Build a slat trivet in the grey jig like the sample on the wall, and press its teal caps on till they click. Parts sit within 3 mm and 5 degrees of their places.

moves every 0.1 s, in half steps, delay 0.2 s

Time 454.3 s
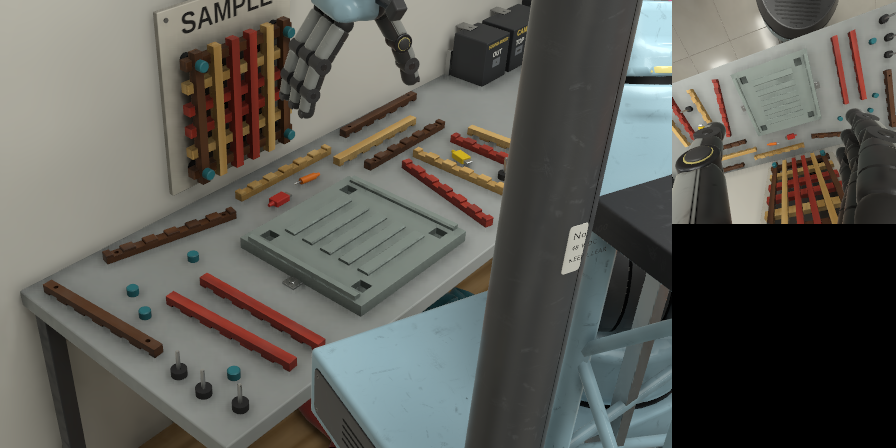C534 R515631541500600500411500454152t500408676i530590678m500590678r470590678e561494461

hold
R500506500
R500518500e500518500
R500532500e501536497
R500536500e501542497
R500528500e499530498
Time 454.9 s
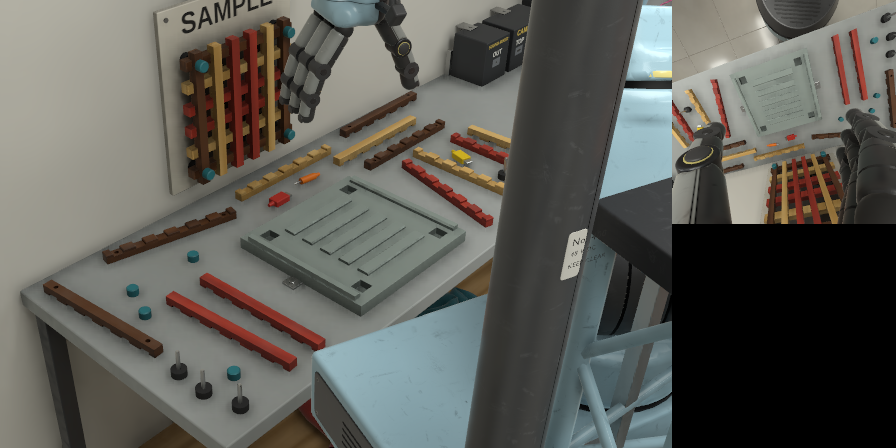C534 R515634541500600500411500454152t500408676i530590678m500590678r470590678e561495461

hold
hold
hold
hold
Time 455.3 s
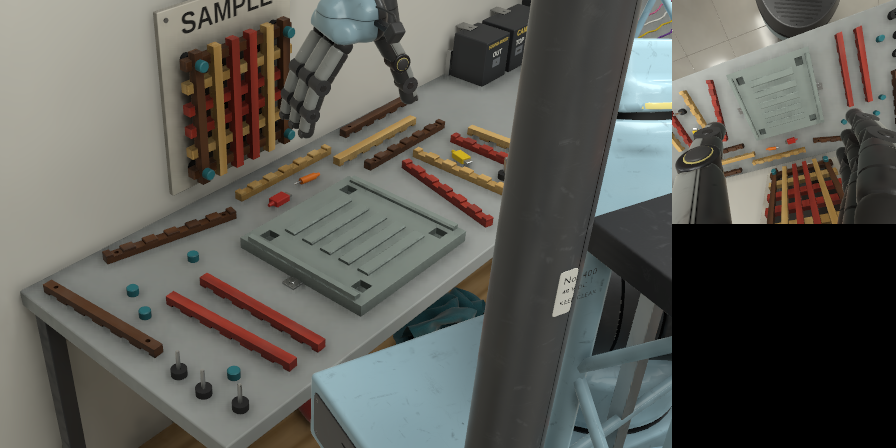C534 R515639541500600500411500454152t500408676i530590678m500590678r470590678e561502460

hold
R494496490t500502500i500498500m500498500r500498500
R485492479t500505500i500495500m500495500r500495500
R469484458499500503500t500508500i500492500m500492500r500492500
R453480439498500504500t500510500i500490500m500490500r500490500
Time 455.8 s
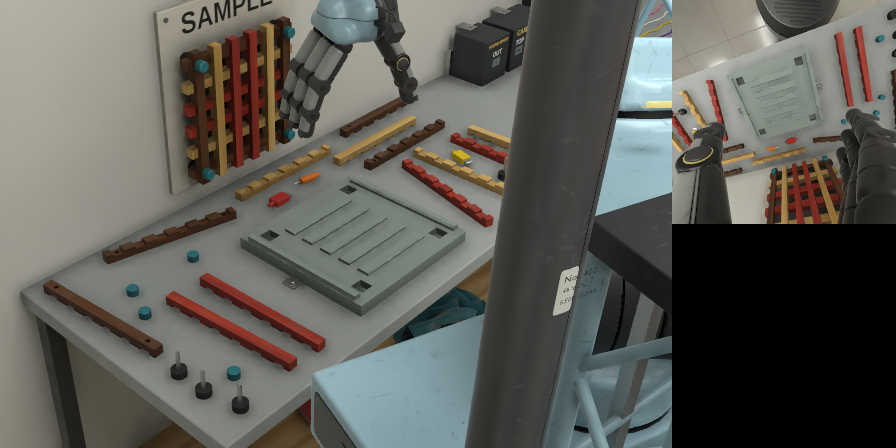C534 R514639541500600500411500454152t500408676i530590678m500590678r470590678e561501460

R439478420496502505500t500510499i500490499m500490499r500490499
R429482405497502506500t500509499i500490499m500490499r500490499
R425486398495500507500t500507500i500490500m500490500r500490500
R423490395495500507500t500506500i500490500m500490500r500490500
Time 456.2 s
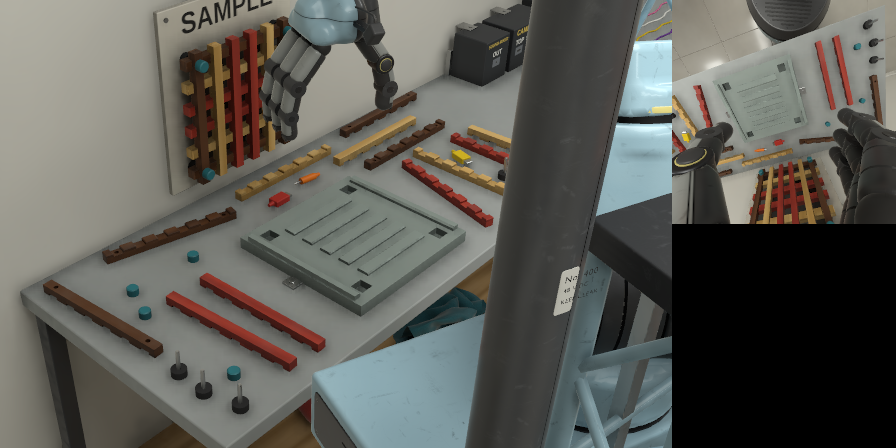C534 R505635529498600499411498454135t500419676i530577679m500577679r470577679e559498452

R422498397495500507500t500507500i500489500m500489500r500489500
R422508397495500507500t500508500i500489500m500489500r500489500
R427528401495500507500t500508499i500489500m500489500r500489500
R431550408495500507500t500508499i500489500m500489500r500489500
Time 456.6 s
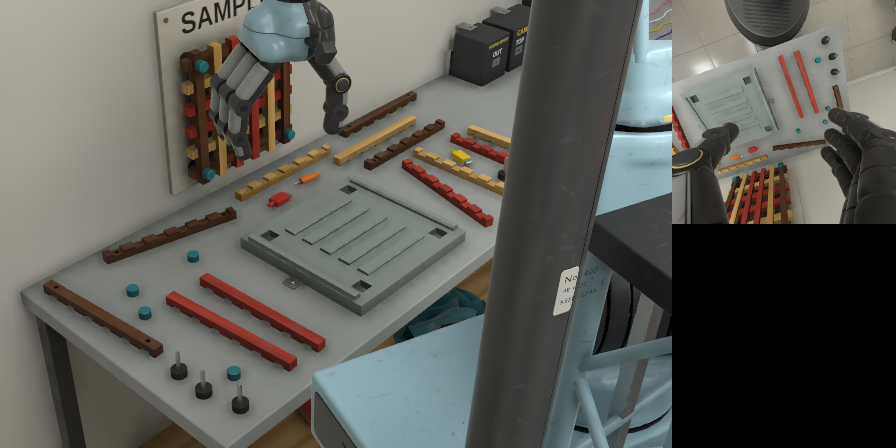C534 R491633510494600497411493455117t500426676i530566678m500566678r470566678e556494442

R437574419t500509500i500488500m500488500r500488500
R444590428496502505500t500509500i500488500m500488500r500488500
R451602436497502506500t500510500i500488500m500488500r500488500
R458608443497500506500t500511500i500488500m500488500r500488500
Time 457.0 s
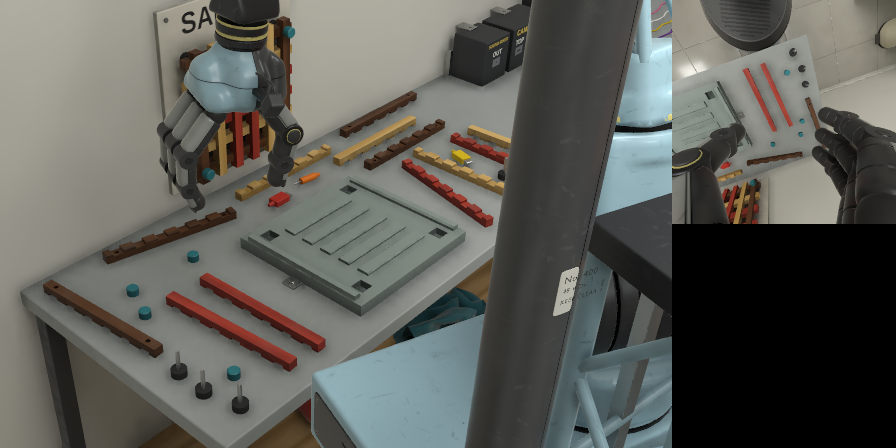C534 R474642488490599495411489455092t500436676i530551678m500551678r470551678e550495443

R464614449t500510500i500488500m500488500r500488500
R467616455498500504500t500510500i500488500m500488500r500488500
R472606463t500511500i500489500m500489500r500489500
R479588473500500504500t500512500i500489500m500489500r500489500
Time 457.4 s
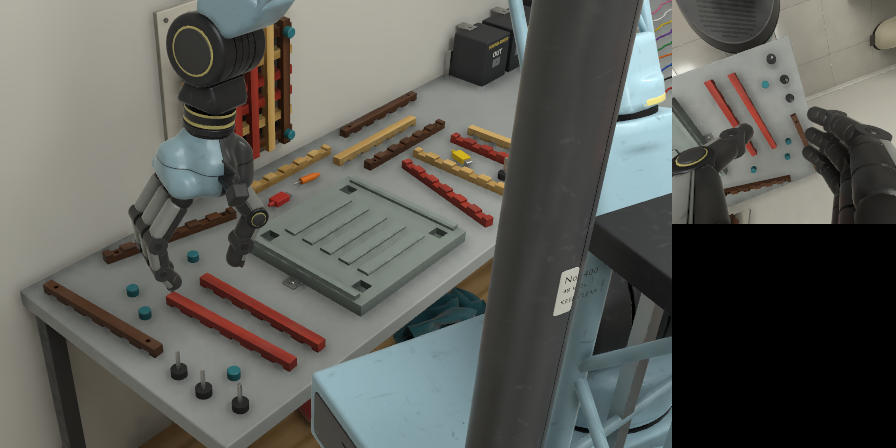C534 R464664476487599493412485456066t500448676i530537678m500537678r470537678e537503456

R487560482t500512500i500495500m500495500r500495500
R494538490t500512500i500495500m500495500r500495500
R498518497t500512500
Rt500512500
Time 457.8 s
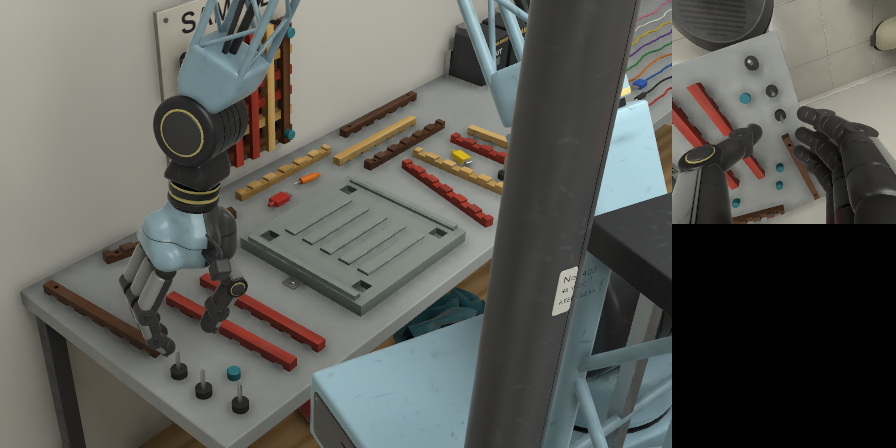C534 R459683469485599492412483456041t500460676i530524678m500524678r470524678e522512465

R500500500t500503499i500497499m500497499r500497499
Rt500510496i500494498m500494498r500494498
Rt500502500i500500501m500500501r500500501
Rt500502500i500500501m500500501r500500501
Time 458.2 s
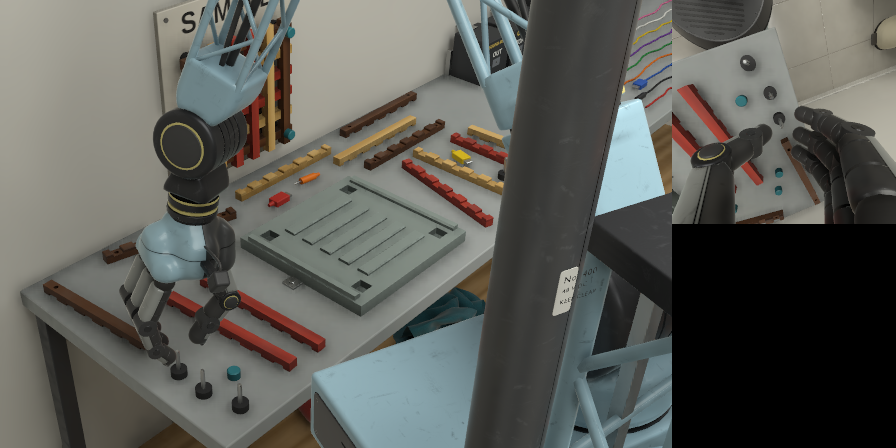C534 R459685469485599492412483456026t500472676i530522678m500522678r470522678e520514465

Rt500508498i500497499m500497499r500497499
Rt500500501i500501500m500501500r500501500
Rt500500501
hold
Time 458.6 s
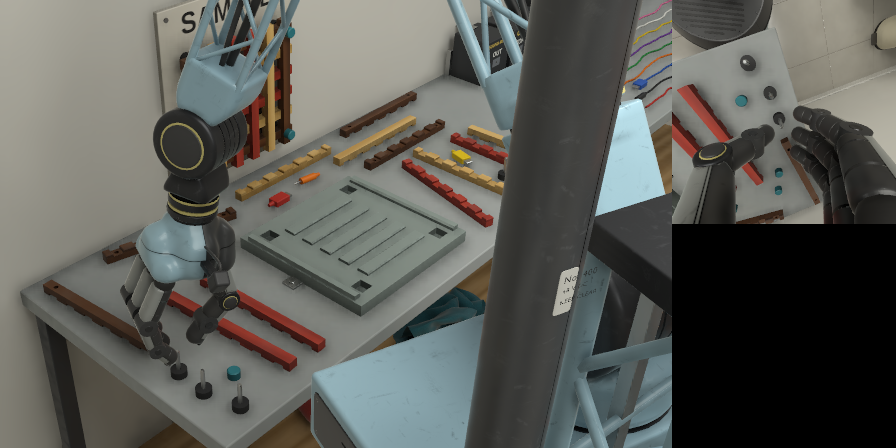C534 R459685469485599492412483456020t500476675i530519678m500519678r470519678e520514465

hold
R498506501i500501500m500501500r500501500
R497514502500502500500
R497526502
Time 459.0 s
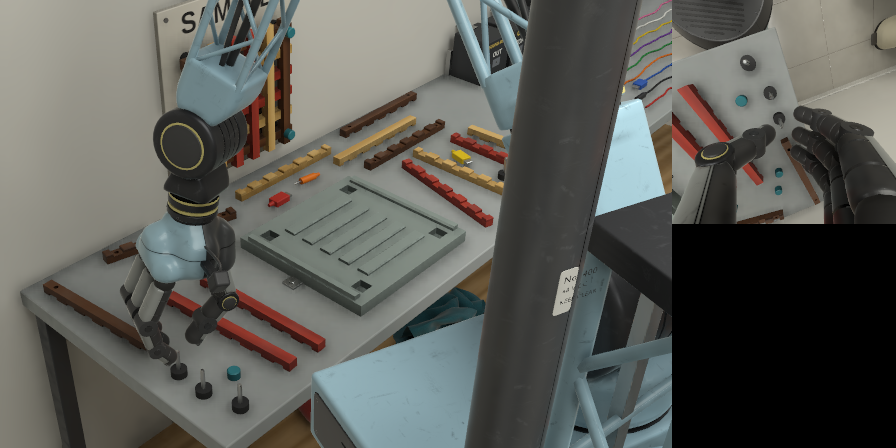C534 R459685469485599492412483456021t500477675i530521678m500521678r470521678e520514465

R499532503
R499528503
R499520503
hold
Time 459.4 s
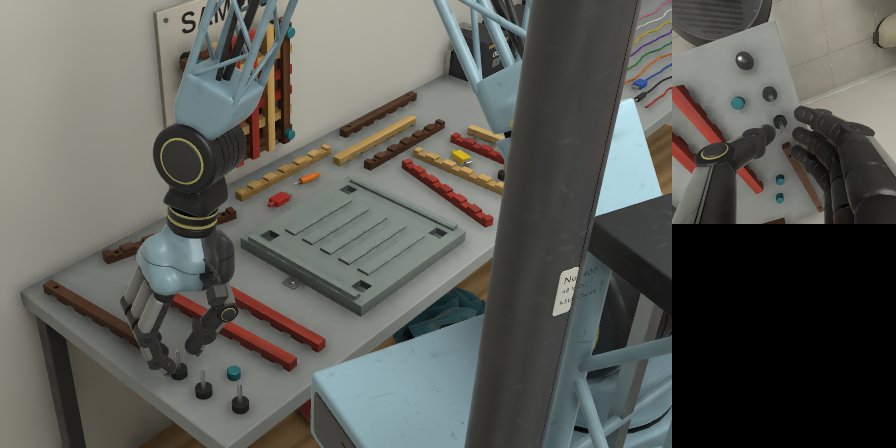C534 R459691469485599492412483456022t500477675i530521678m500521678r470521678e516517467

hold
hold
hold
Rt500501500i500498500m500498500r500498500
Rt500504500i500495500m500495500r500495500
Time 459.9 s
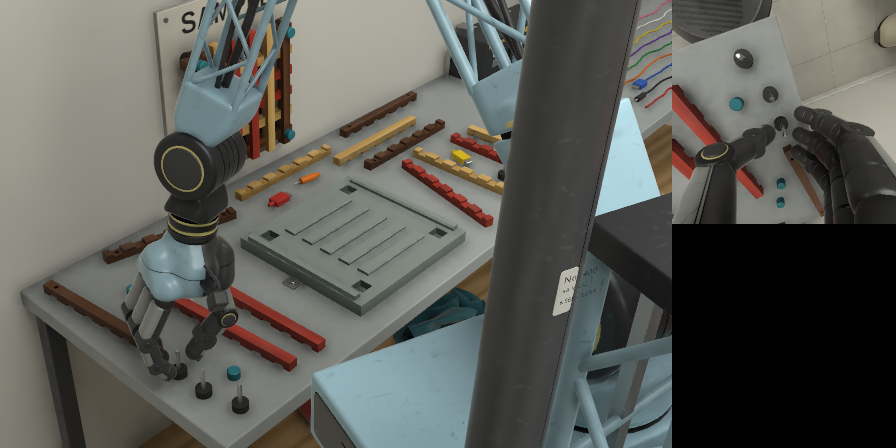C534 R458693470485599492412483456022t500477675i530521678m500521678r470521678e515518468

hold
Rt500504500i500495500m500495500r500495500
Rt500504500i500495500m500495500r500495500
Rt500504500i500495500m500495500r500495500
Rt500504500i500495500m500495500r500495500
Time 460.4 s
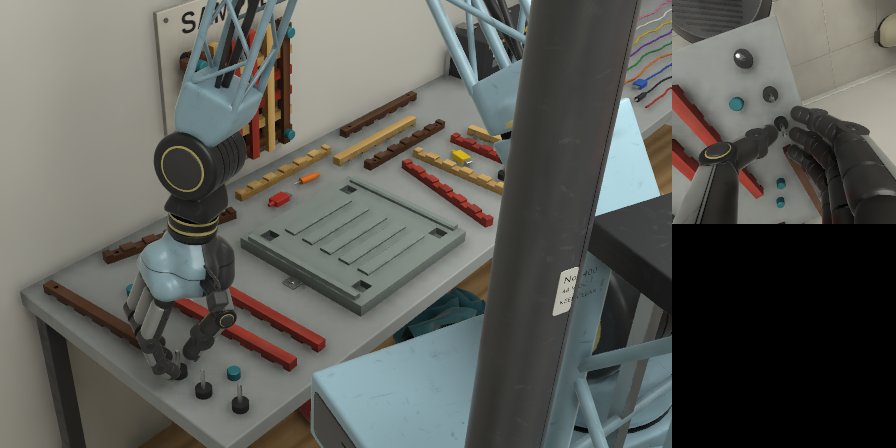C534 R458693470485599492412483456012t500481675i530516678m500516678r470516678e515518468

Rt500504500i500495500m500495500r500495500
Rt500504501i500495500m500495500r500495500
Rt500499500i500499500m500499500r500499500
Rt500502498i500500499m500498498r500500499
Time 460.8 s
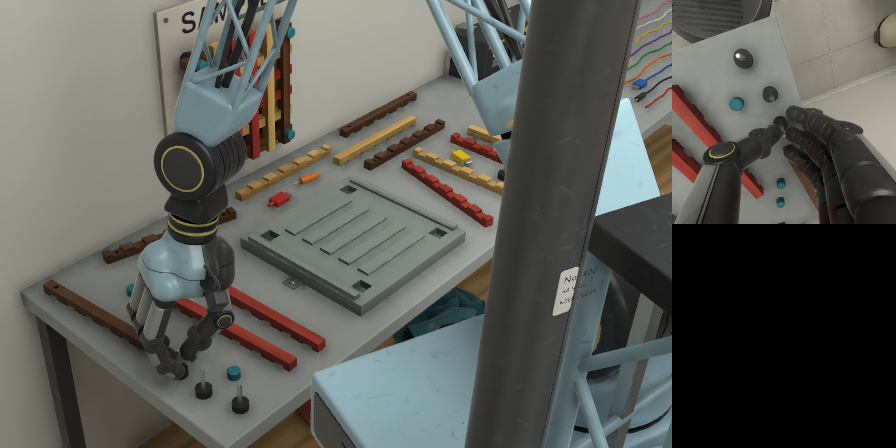C534 R458693470485599492412483456004t500485676i530510678m500511679r470510678e515518468

Rt500505497i500499499m500496498r500499499
Rt500507497i500498499m500496498r500498499
Ri500498499r500498499
Ri500498499m500495498r500498499
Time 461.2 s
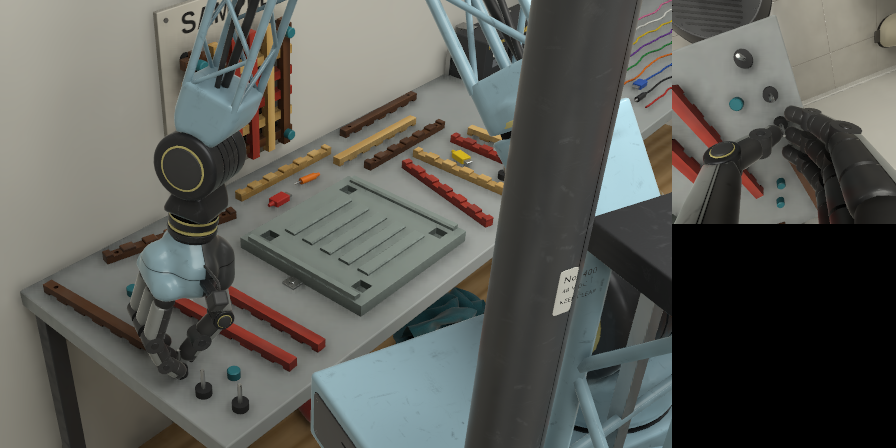C534 R458693470485599492412483456002t500485675i530509677m500511678r470509677e515518468

Rm500494498
hold
R500498500
R500488500
R500472500
R503454501
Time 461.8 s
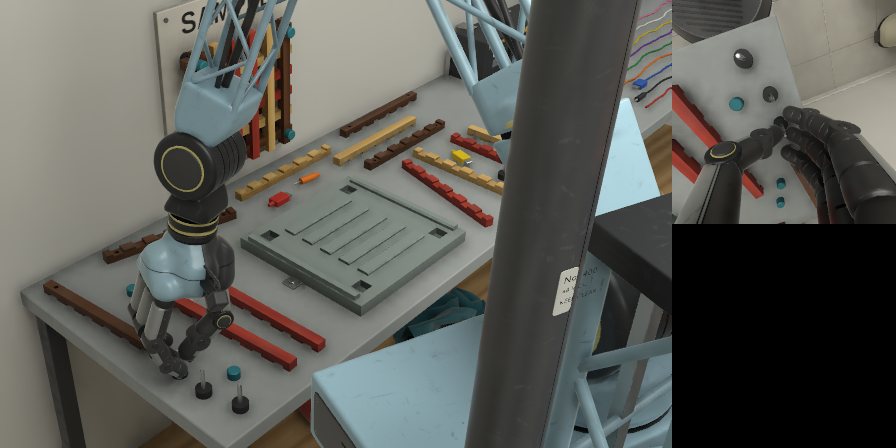C534 R458692470485599492412483456002t500487675i530507677m500511678r470507677e515518468

R510444506500502500500
R530454520500508500500
R552472537500514500500
R575486554500520500500
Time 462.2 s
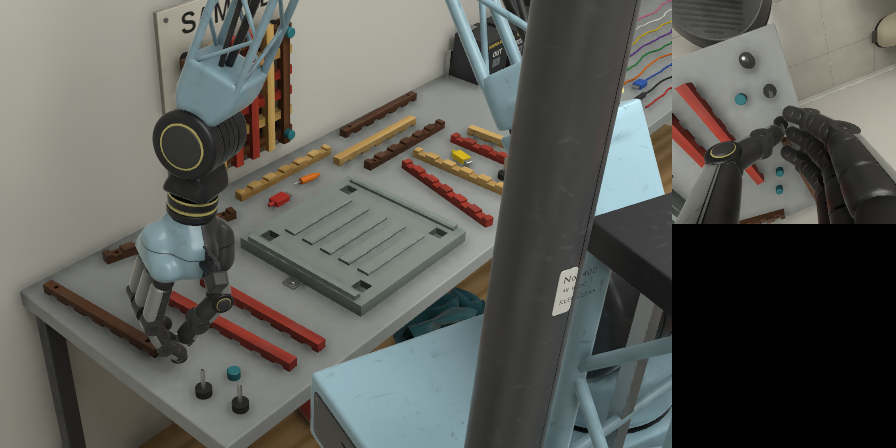C534 R459684470485599493411483457002t500487675i530507677m500511678r470507677e521513465

R593492569500524500500
R606494575498526501500
R611498579498528501500
R611500579499530498500
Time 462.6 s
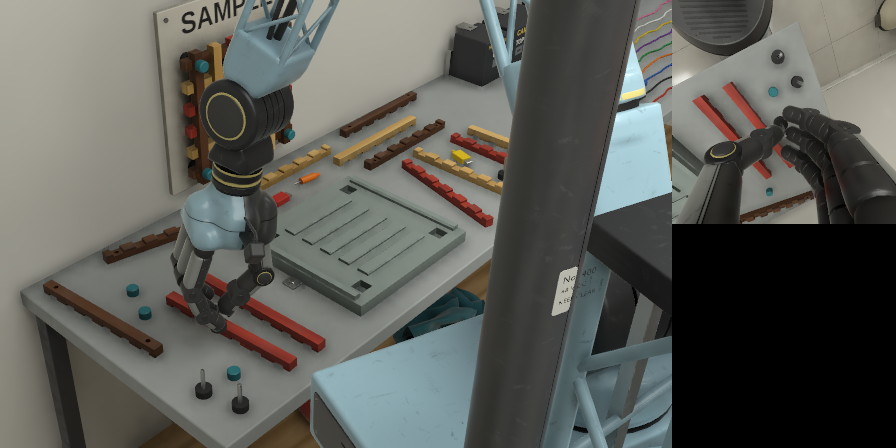C534 R474680480484599495406483469002t500487675i530507677m500511678r470507677e534509466

R608502578501530497500
R607504577502528499500
R606508575500528500500
R594512566500524500500
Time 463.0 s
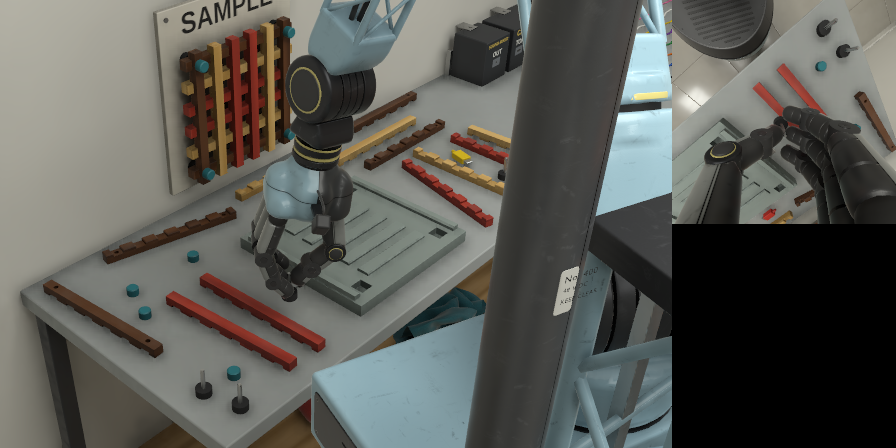C534 R496680497483598498402483490002t500487675i530507677m500511678r470507677e551508470

R574516552501520497500
R548520535501512497500
R525518520502506499500
R509512508
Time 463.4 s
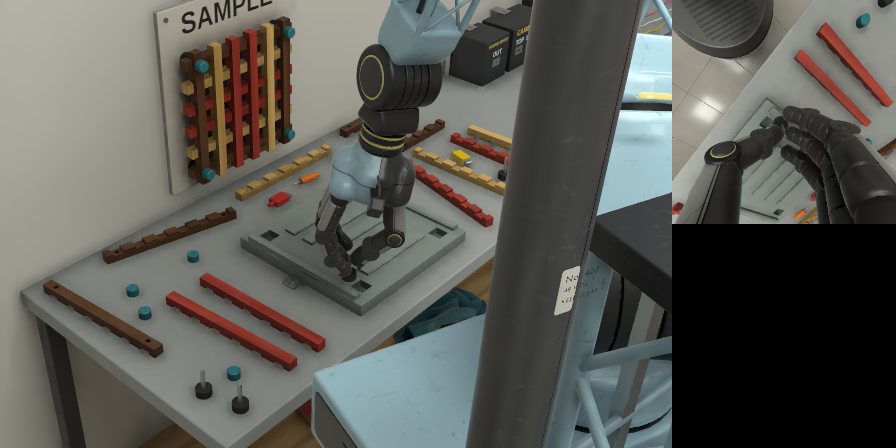C534 R516682510482598501402482507002t500487675i530507677m500511678r470507677e563509475

hold
hold
hold
R500500500500502500500
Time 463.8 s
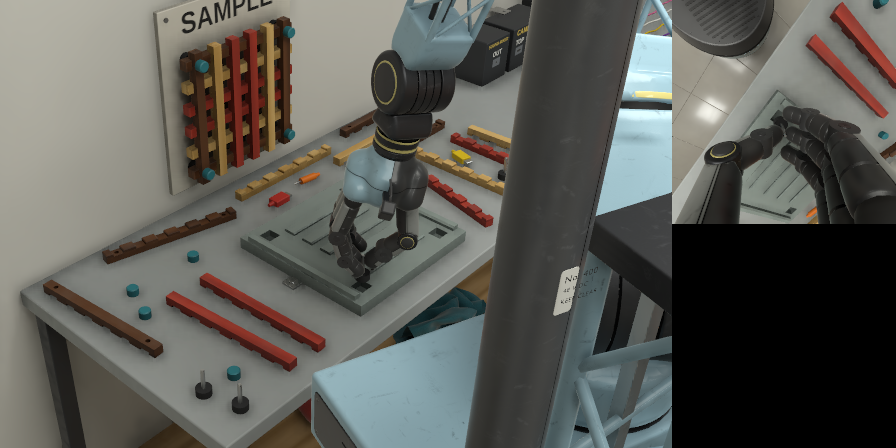C534 R519685513483598502402483509002t500487675i530507677m500511678r470507677e564511478

R500504500
R501508497499500503500t500504499m500493497
R501512497499500503500
R502512499499500503500
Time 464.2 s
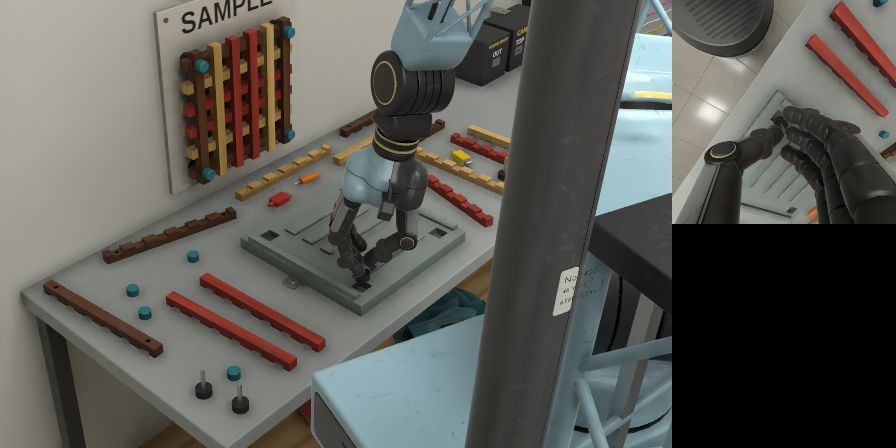C534 R519685513483598502402483510002t500487675i530507677m500511678r470507677e564511478

R499510498499500503500
R502508499
R502510499
R500510500
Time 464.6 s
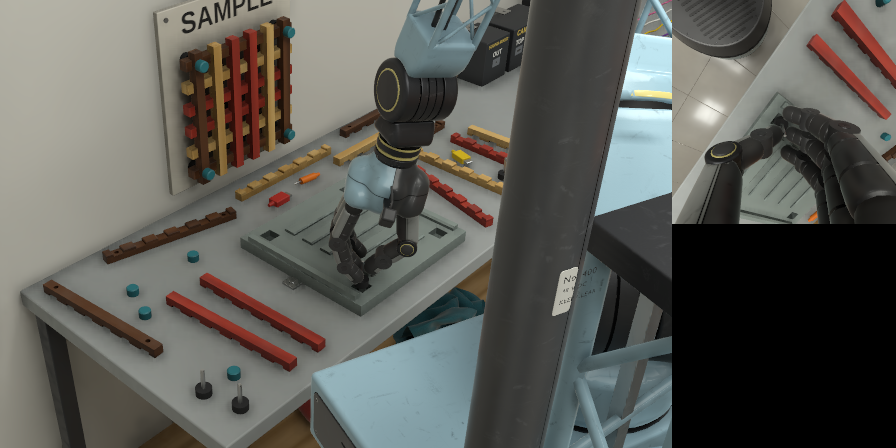C534 R519687512481598501402481510002t500486675i530507677m500511678r470507677e566513480

R498510501
R500508500
R500508500
R500508500
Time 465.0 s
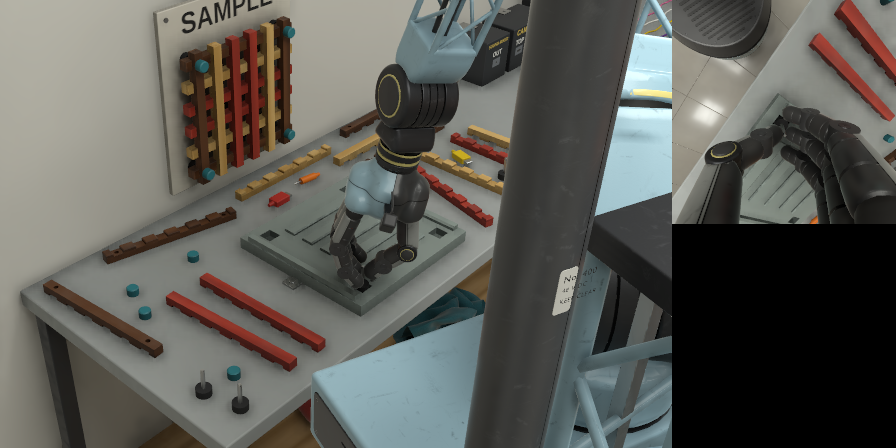C534 R520689512480598501402480510002t500486675i530507677m500511678r470507677e566515482

R500506500
hold
hold
Rt500502499m500496499
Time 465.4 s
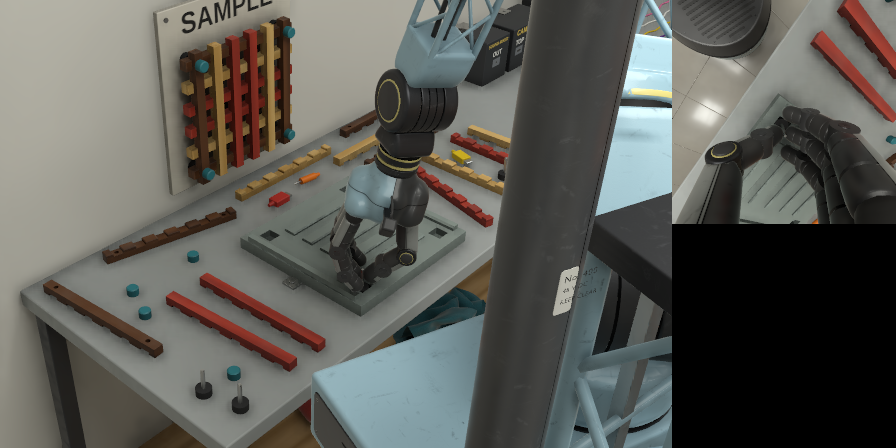C534 R519691512480598501402480510001t500487675i530507677m500511678r470507677e565516484

Rt500499500m500499500
Ri500501500m500501500r500501500
Rt500499500
Rt500499500i500502500m500501499r500502500
Rt500498500i500502500m500501500r500502500
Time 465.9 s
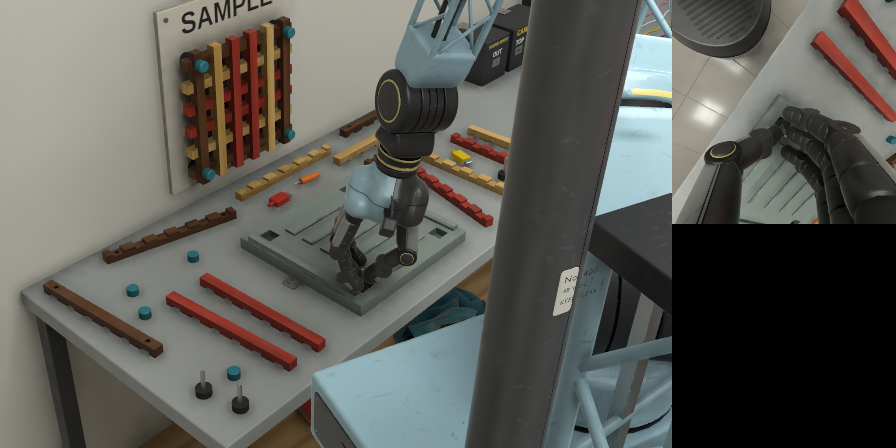C534 R520691512480598501402480510004t500486675i530507676m500513679r470507676e565516484

Rt500495500i500504500m500504500r500504500
Rt500496500i500504500r500504500
Rt500498500i500506501r500506501
Ri500505501r500505501
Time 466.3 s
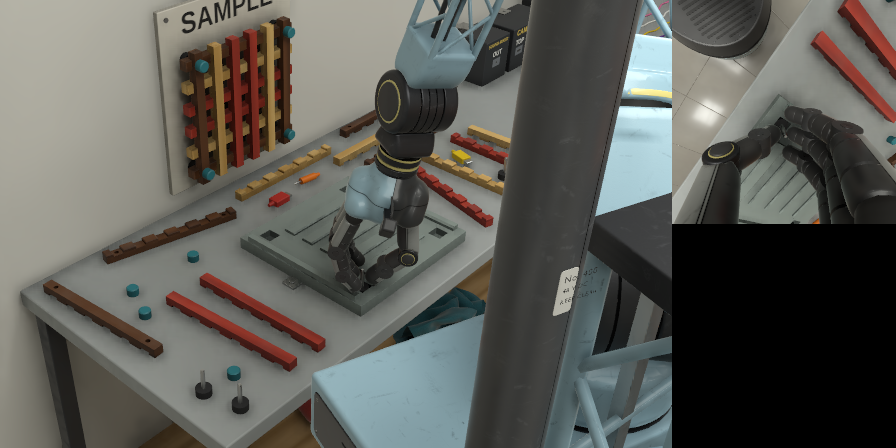C534 R520691512480598501402480510009t500483675i530510676m500515678r470510676e565516484

Ri500504501r500504501
Rt500499501i500503501r500503501
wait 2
R500488500t500497500i500504500m500504500r500504500
R500474500t500496500i500505500m500505500r500505500
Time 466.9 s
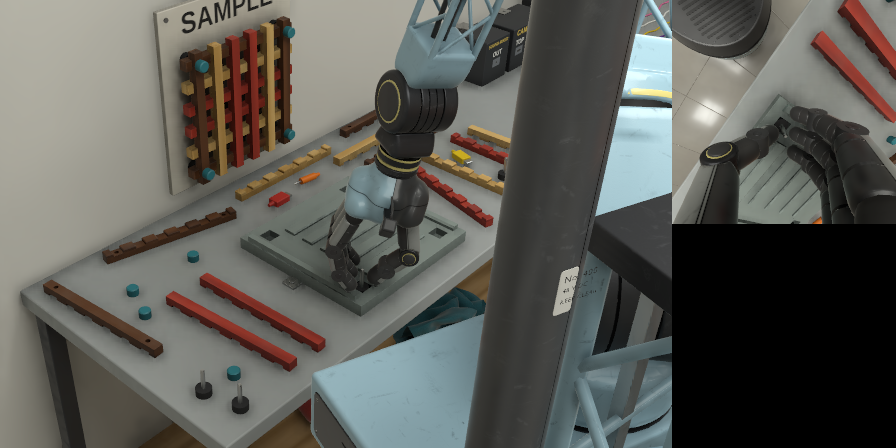C534 R520691512480598501402480510013t500481676i530516678m500517678r470516678e565516484

R499456498
R493448495500498500500
R478460478500494500500
R460478459500490500500
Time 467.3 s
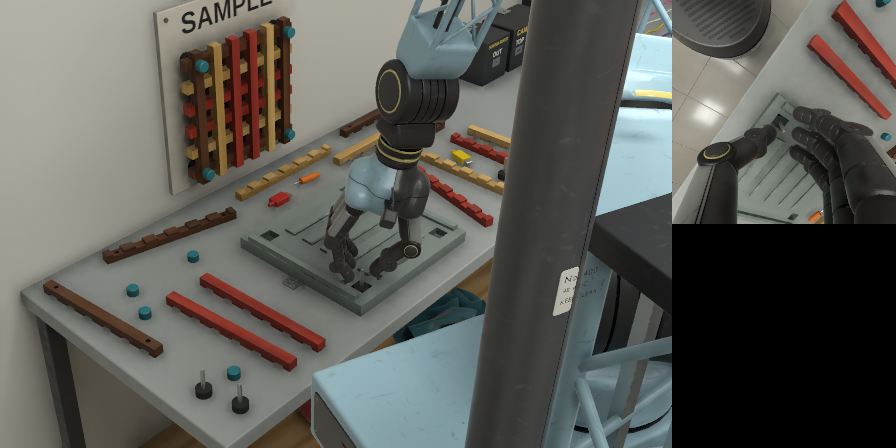C534 R519686512481598501402480510020t500478676i530520678m500521678r470520678e567512479

R436490438500486500500
R422494421499482498500
R411498411501480497500e432492475
R409500407501480497500e439496482
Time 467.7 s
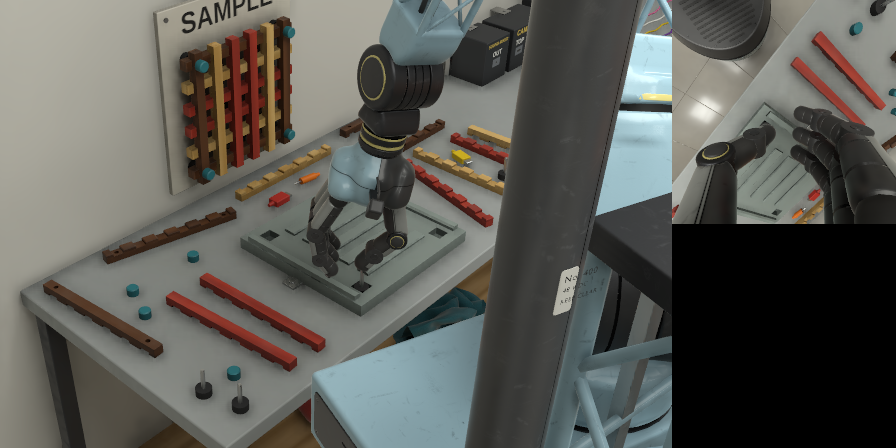C534 R511680504481598500402481504022t500477676i530521678m500522678r470521678e563508472

R408502405500478500500e443502489
R408504405500478500500e441506495
R409510407500478500500e434512499
R411514411500480500500e430516499
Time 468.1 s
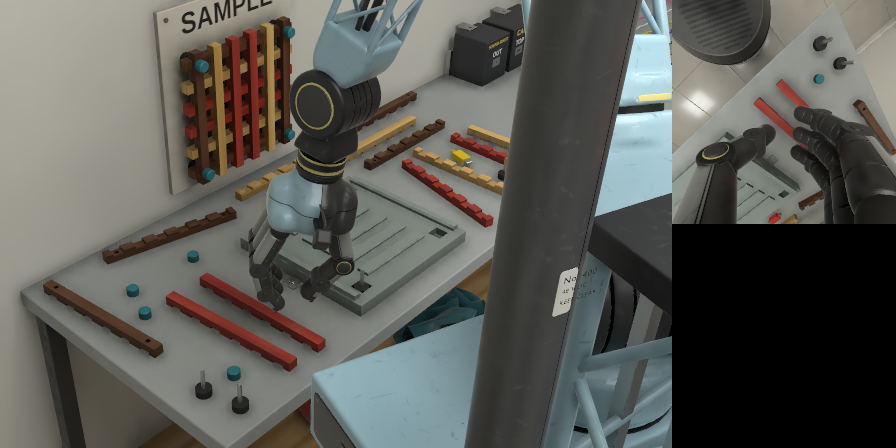C534 R493680486483598498402482489022t500477676i530521678m500522678r470521678e548506468

R423518422500482500500
R437518435500486500500
R456514456498490501500
R475510473498494501500
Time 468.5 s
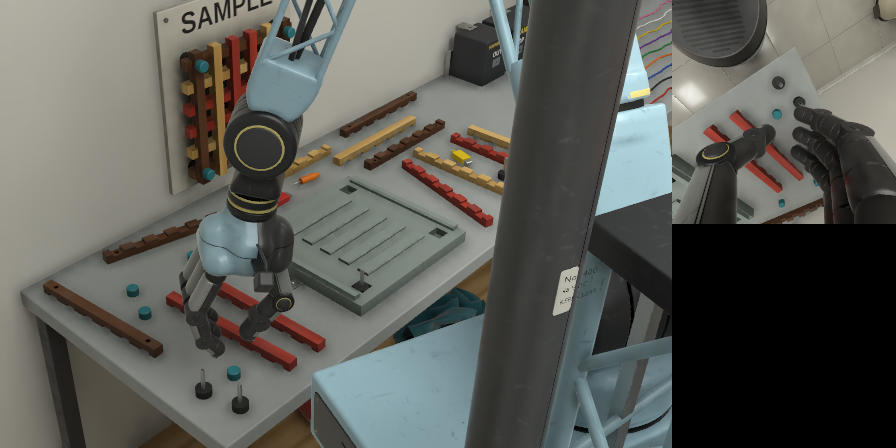C534 R474683467484599497405484475022t500477676i530521678m500522678r470521678e533509466

R491506489
hold
hold
R501498502
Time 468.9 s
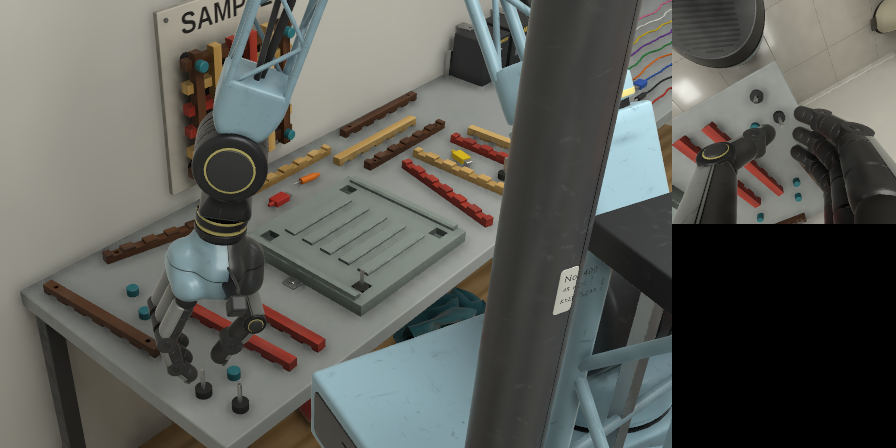C534 R468685461484599495406483470022t500477676i530521678m500522678r470521678e525511464

R500500500
R500506500
R501514502500498500500
R499524503
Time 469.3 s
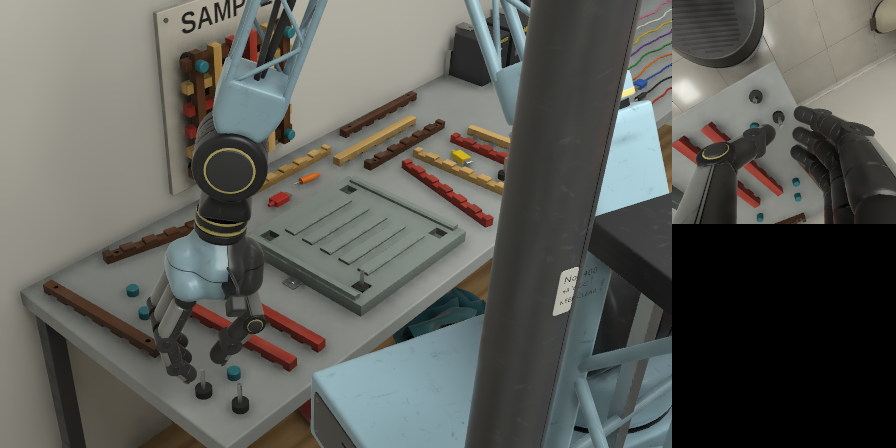C534 R468685461484599495406483470022t500477676i530521678m500522678r470521678e525511464

R499532503
R501530502
R501520502
hold
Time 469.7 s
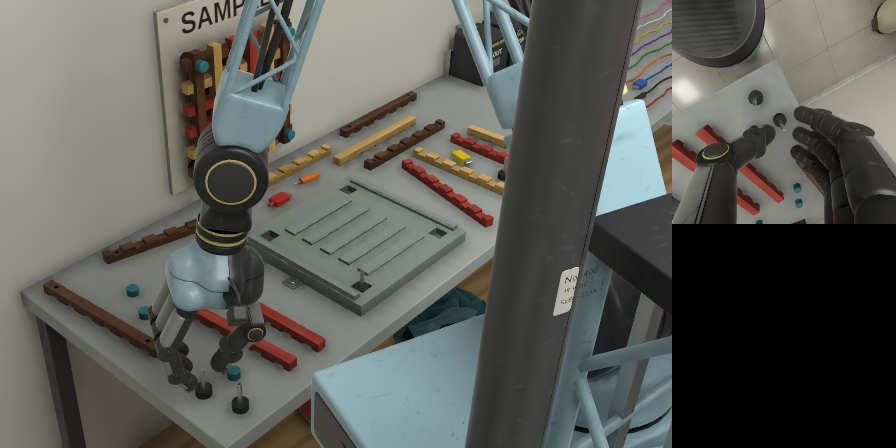C534 R468690461484599495406483469022t500477676i530521678m500522678r470521678e520514465

R500502500
hold
hold
Rt500502500i500499500m500498500r500499500
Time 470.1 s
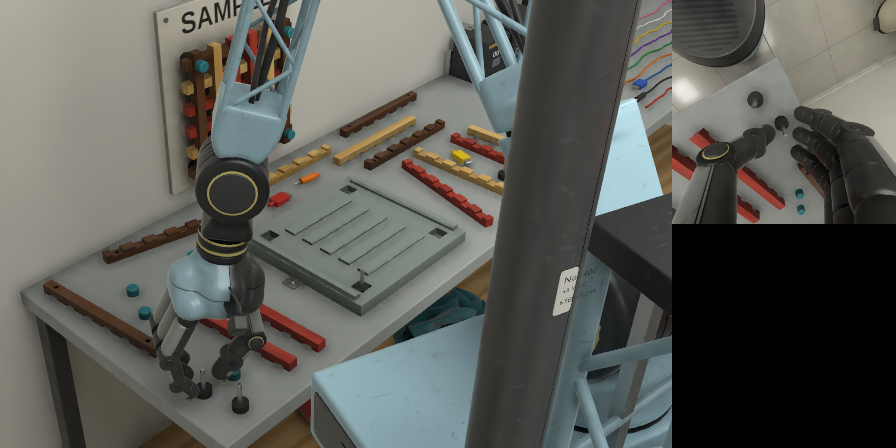C534 R468692461484599495406483469022t500477676i530521678m500522678r470521678e517515465

Rt500506500i500495500m500494500r500495500
hold
Rt500506500i500495500m500494500r500495500
Rt500506500i500495500m500494500r500495500
Rt500506500i500495500m500494500r500495500
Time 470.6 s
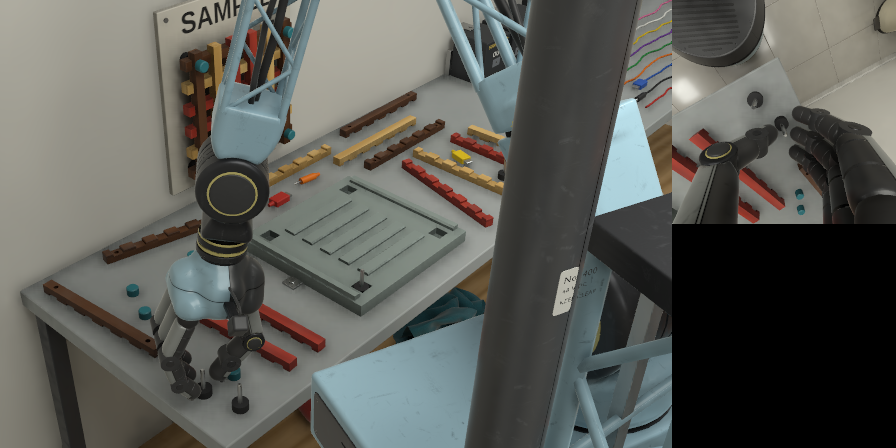C534 R468693461484599495406483469014t500481676i530518678m500518678r470518678e517515465

Rt500506500i500495500m500494500r500495500
Rt500503500i500495500m500499500r500495500
Rt500500499i500495500m500499499r500495500
Rt500503499i500500499m500496499r500500499
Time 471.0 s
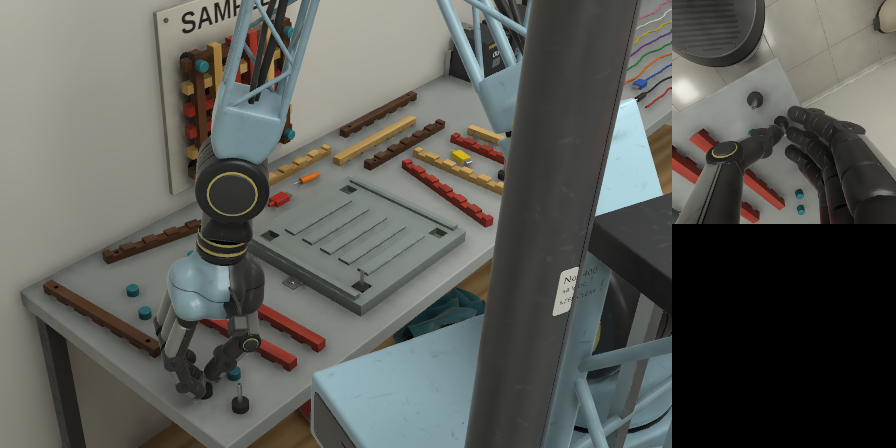C534 R468693461484599495406483469004t500486676i530513678m500513679r470513678e517515465

Rt500506498i500500499m500494498r500500499
Rt500509497i500499499m500493498r500499499
Rt500509496m500493497
Rm500492497
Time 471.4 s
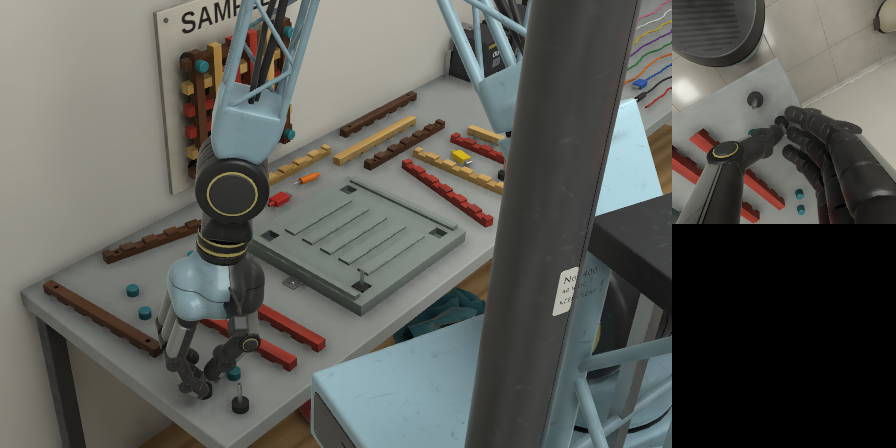C534 R468693461484599495406483469003t500487676i530509678m500512679r470509678e517515465

Rt500507497m500491497
Ri500499500r500499500
hold
R500498500
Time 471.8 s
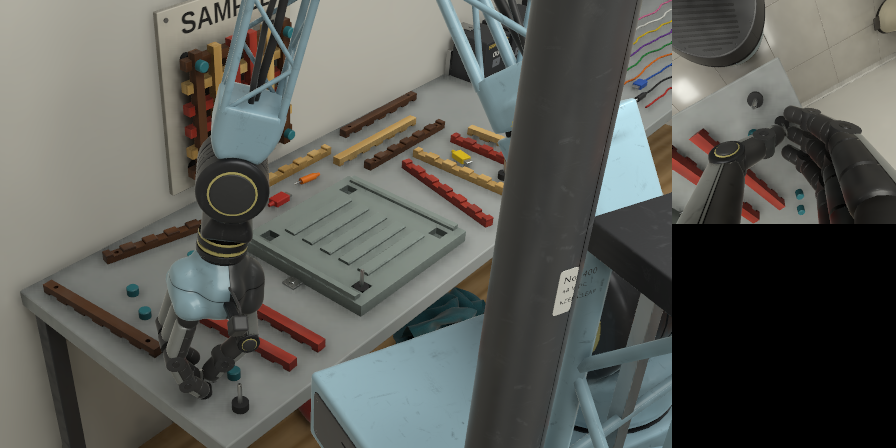C534 R468693461484599495406483469001t500489676i530508677m500513679r470508677e517515465

R502488499
R502474499
R500454500
R501442506500502500500
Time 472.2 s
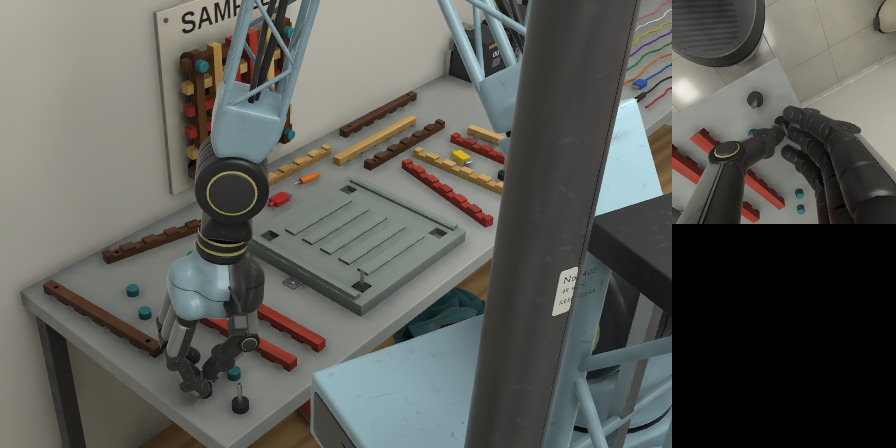C534 R468692461484599495406483469001t500489676i530507677m500513679r470507677e518515465

R505452529500504500500
R512470556498508501500
R515484586498514501500
R518490607498518501500
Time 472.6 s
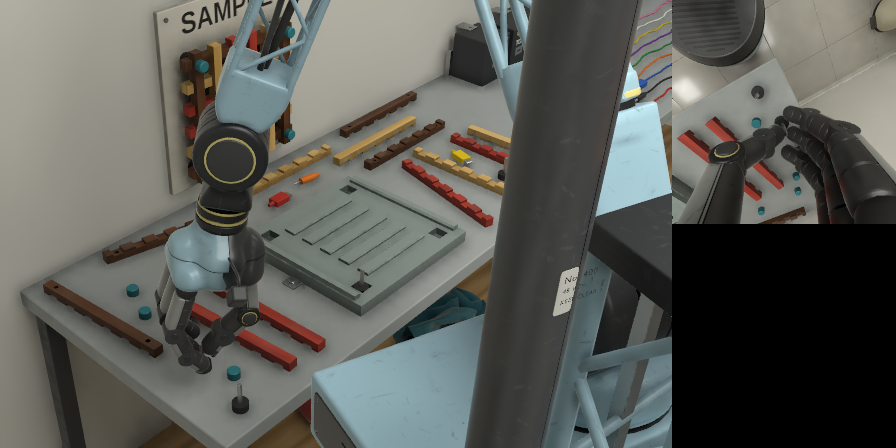C534 R468682463484599496406483471001t500489676i530507677m500513679r470507677e530509465

R523494619500520500500
R525496627500520500500
R524496629500520500500
R523498628500522500500
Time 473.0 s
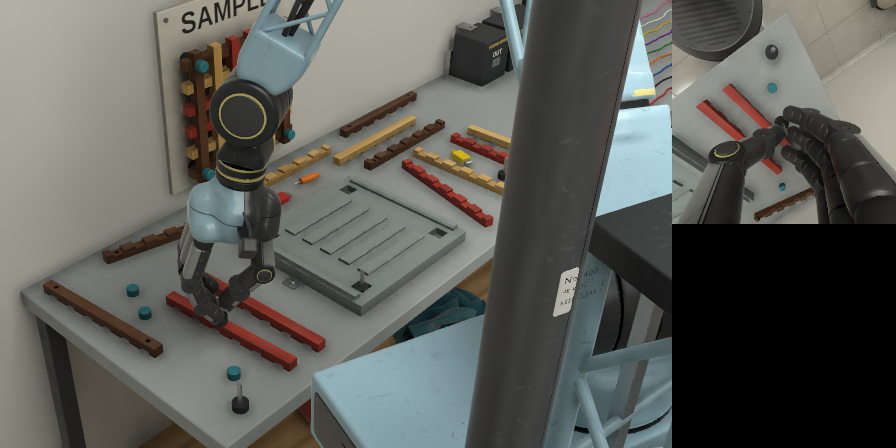C534 R472679484483599497403483482001t500489676i530507677m500513679r470507677e542512474

R523502628502522499500m500490496
R524504625502520499500e535532544
R524506625501520502500e534536547
R525510622501520502500e525536543
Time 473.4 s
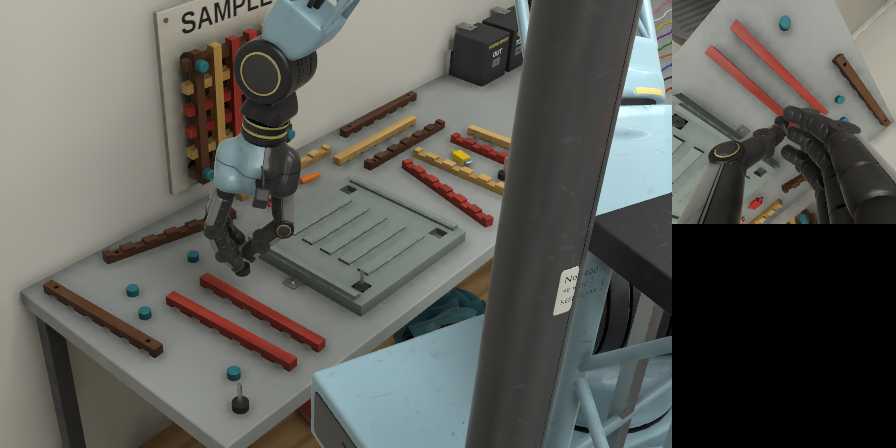C534 R477679511483599499401483497001t500489676i530507677m500513679r470507677e552517484

R520514606502518499500e513534539
R514518584502514499500e506532534
R511520554503510501500
R506520527
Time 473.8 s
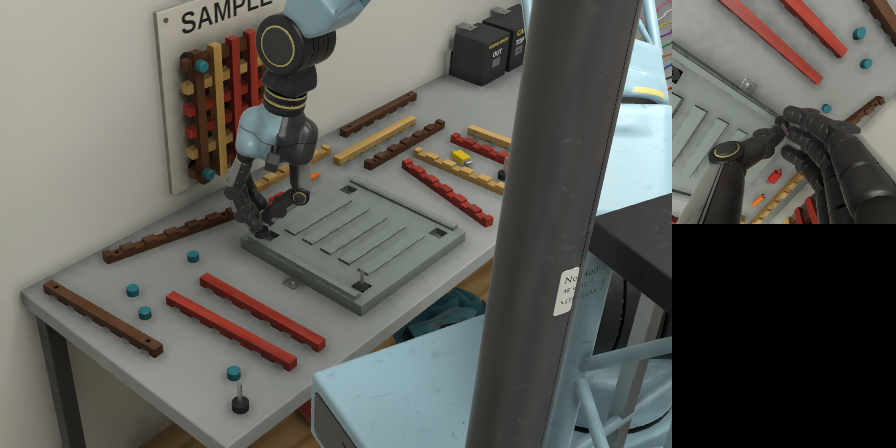C534 R482681536483599501402483511000t500489676i530507677m500513679r470507677e558525494

R501512509
hold
hold
hold
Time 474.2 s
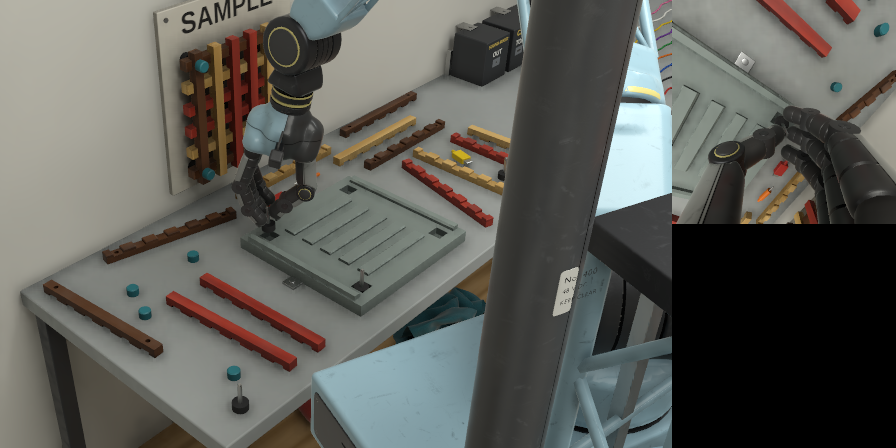C534 R484685543483598502403483515000t500489676i530507677m500513679r470507677e558529498

hold
hold
R502502499
R503504501
R503508501499500503500
